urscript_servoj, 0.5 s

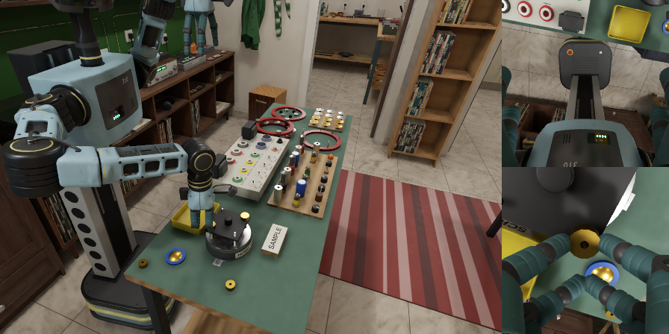R joints 98 58 -106 101 -88 80 -62, 482 -272 105, 0 0 -100, 26 -97 0, 18, tips 19 -18 130, 19 16 131, -19 5 127, -19 -6 127. L joints 154 -7 -128 46 -18 112 -46, 412 0 510, 0 0 -100, 0 -100 0, 112, tips 19 66 131, 19 -66 131, -19 -66 131, -19 66 131. Torso joints 672. Base. Camera 702 -811 680, -14 82 -56, 98 19 3
servoj([1.7170, 1.0053, -1.8536, 1.7649, -1.5293, 1.3965, -1.0838]) # right
rq_move(214) # right
set_thumb([0.019, -0.018, 0.130]) # right
set_index([0.019, 0.016, 0.131]) # right
set_middle([-0.019, 0.005, 0.127]) # right
set_ring([-0.019, -0.006, 0.127]) # right
servoj([2.6802, -0.1142, -2.2272, 0.7948, -0.3205, 1.9505, -0.8089]) # left
rq_move(0) # left
set_thumb([0.019, 0.066, 0.131]) # left
set_index([0.019, -0.066, 0.131]) # left
set_middle([-0.019, -0.066, 0.131]) # left
set_ring([-0.019, 0.066, 0.131]) # left
set_torso([0.672])
set_base([0.000, 0.000, 0.0000])

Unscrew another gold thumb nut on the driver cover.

servoj([1.6949, 0.9776, -1.8347, 1.6613, -1.5208, 1.4061, -2.5149]) # right
rq_move(246) # right
set_thumb([0.019, -0.015, 0.129]) # right
set_index([0.019, 0.011, 0.129]) # right
set_middle([-0.019, 0.003, 0.126]) # right
set_ring([-0.019, -0.004, 0.126]) # right
servoj([2.6826, -0.1101, -2.2272, 0.8065, -0.3204, 1.9439, -0.8073]) # left
set_torso([0.673])
set_base([0.000, 0.000, 0.0003])
